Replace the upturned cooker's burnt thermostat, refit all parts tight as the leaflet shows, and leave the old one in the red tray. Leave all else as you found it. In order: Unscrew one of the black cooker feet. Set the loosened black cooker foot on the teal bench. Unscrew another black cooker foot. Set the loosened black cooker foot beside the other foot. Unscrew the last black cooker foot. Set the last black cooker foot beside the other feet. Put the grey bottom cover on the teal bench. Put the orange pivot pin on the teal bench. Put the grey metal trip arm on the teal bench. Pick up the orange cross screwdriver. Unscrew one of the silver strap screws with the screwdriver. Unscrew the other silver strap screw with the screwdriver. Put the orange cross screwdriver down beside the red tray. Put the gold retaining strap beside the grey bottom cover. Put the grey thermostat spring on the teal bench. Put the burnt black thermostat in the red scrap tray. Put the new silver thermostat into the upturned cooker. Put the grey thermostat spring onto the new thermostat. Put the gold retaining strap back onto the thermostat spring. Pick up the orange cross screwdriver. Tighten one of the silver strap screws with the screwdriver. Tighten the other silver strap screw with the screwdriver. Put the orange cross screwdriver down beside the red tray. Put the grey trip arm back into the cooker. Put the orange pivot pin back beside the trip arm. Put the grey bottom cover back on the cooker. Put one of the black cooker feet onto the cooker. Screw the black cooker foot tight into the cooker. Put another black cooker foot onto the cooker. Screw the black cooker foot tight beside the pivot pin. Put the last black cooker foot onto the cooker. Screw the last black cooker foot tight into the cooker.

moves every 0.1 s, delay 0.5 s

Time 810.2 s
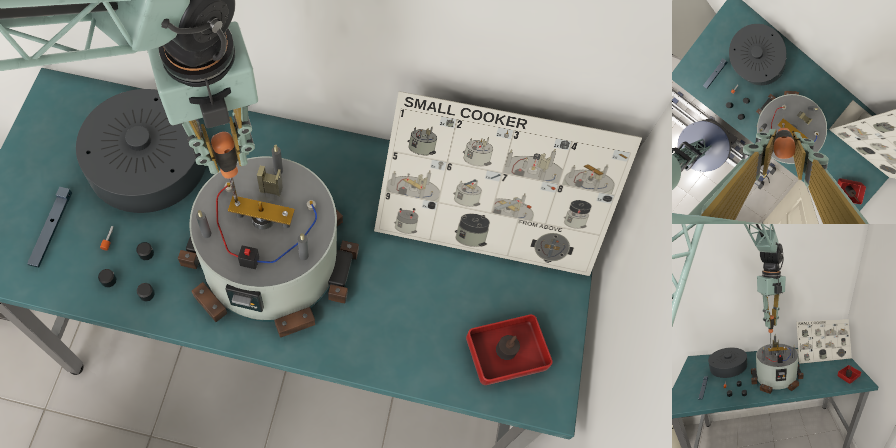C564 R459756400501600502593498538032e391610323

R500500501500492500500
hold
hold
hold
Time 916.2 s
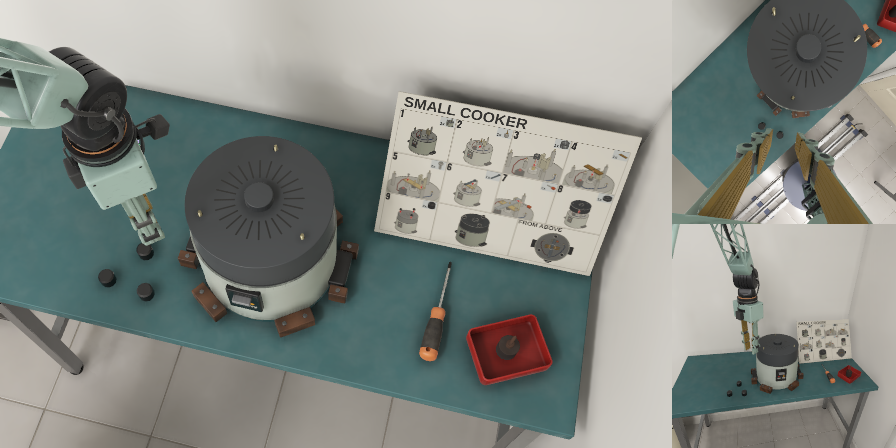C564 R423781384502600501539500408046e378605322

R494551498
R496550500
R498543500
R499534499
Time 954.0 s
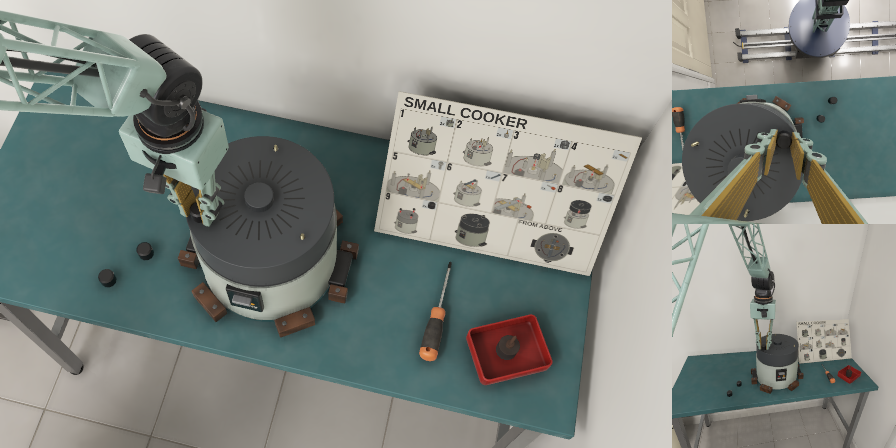C564 R445783392500600500409500542028e392614328

R498471501500498500500
R485466503500489500500
R471474507500478500503
R457486510499468500500
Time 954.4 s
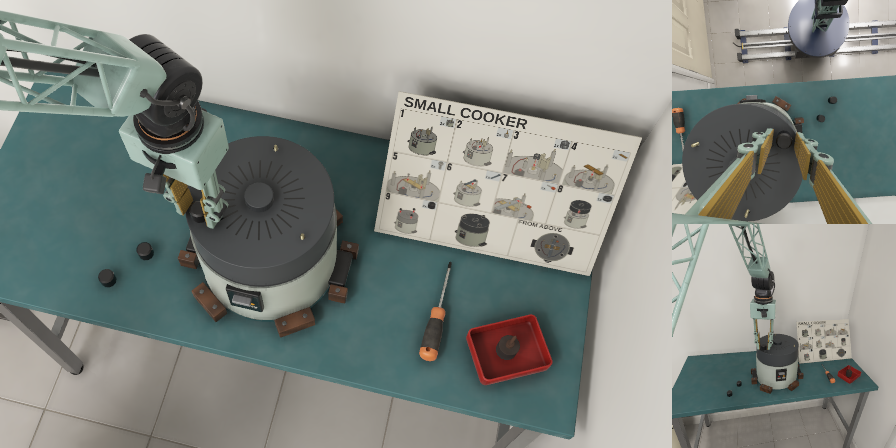C564 R445783392500600500409500542043e392614328

R451496512500462500500
R452515513500459500500
R457529510499458501500
R467542508499458501500
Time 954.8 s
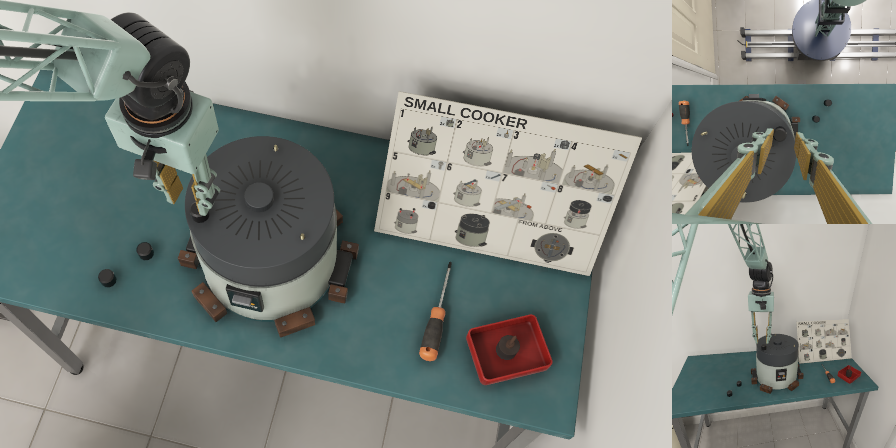C564 R441773393500600501405500532043e387609324

R476549506500458502500
R483552504500458502500
R487555503501458501500
R490555502501459501500
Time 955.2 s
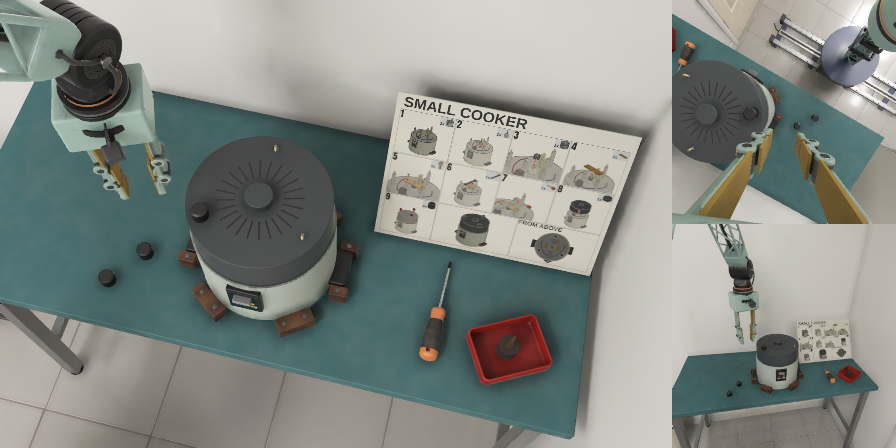C564 R421774397502600500403502477046e376605326

R493555501501459501500
R496556502501459501500
R497554500501461500500
R499548500501471500500
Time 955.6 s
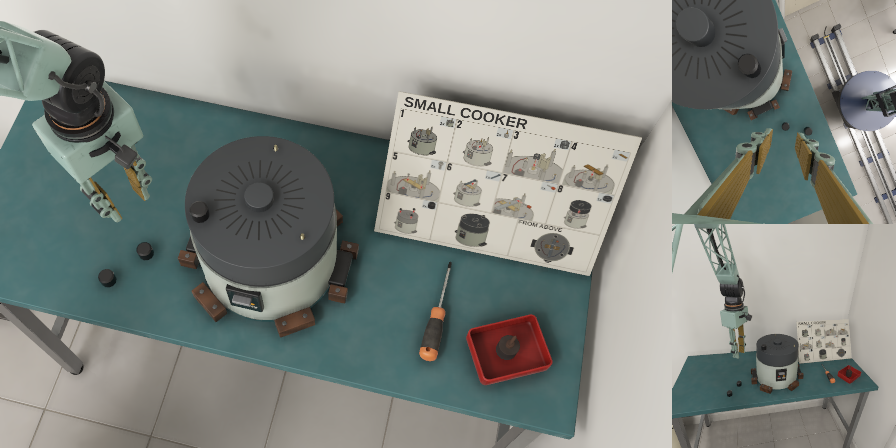C564 R412794400501600499435500424046e376613338

R499540500501483500500
R500523499501493500500
R500507499502498499500
R500499499
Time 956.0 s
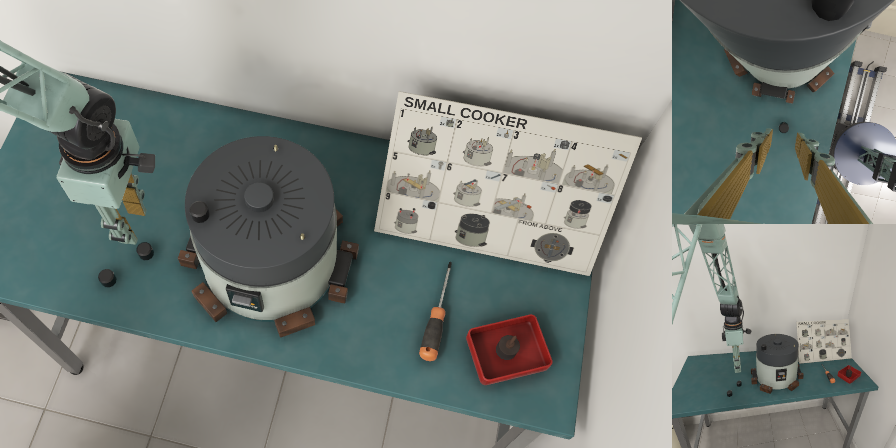C564 R409818401500600499491499400046e382627353

hold
hold
hold
hold
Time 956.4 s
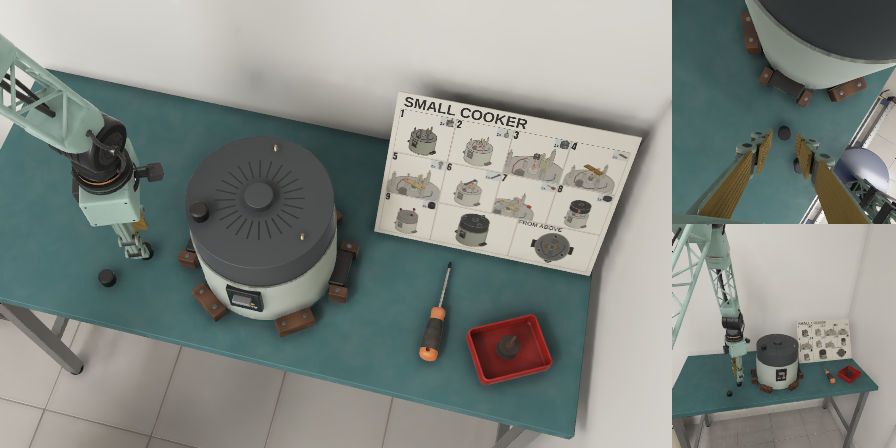C564 R408832401500600499514499401046e387638362

R500504500
R500510500499500500500
R500523500
R500531500
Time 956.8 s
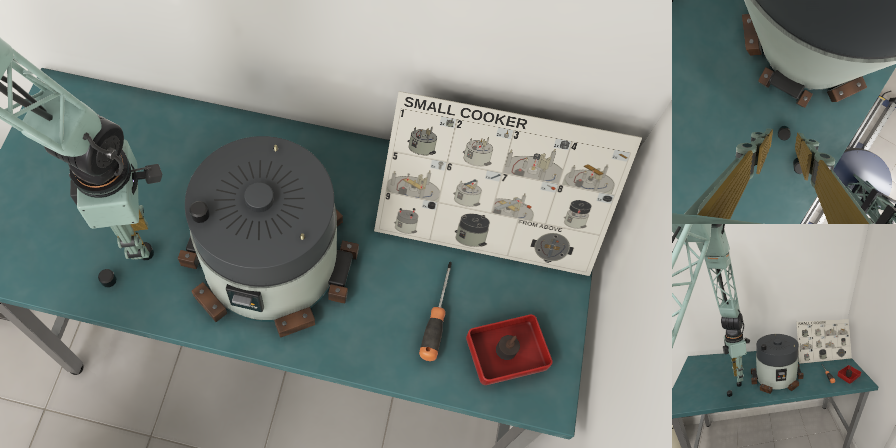C564 R408832401500600501514501401046e387638362

R500526500
R500514500
R500505500
hold
hold
